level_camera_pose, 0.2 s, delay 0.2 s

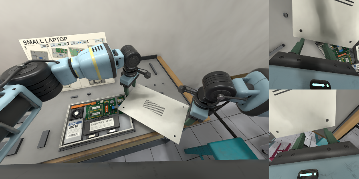R 254 419 185, 3 100 -2, 51 0 86, 64. L -25 414 351, -3 100 1, -51 -1 -86, 65. Base. Head -1 50. Camera 476, 0 77 64, 100 0 0
R563605296503600498551500586064 L494603338497600501449499414065 B500500500 E500500

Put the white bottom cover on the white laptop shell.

R562604297500600500551500586064 L496603336500600500449500414065 B504479644
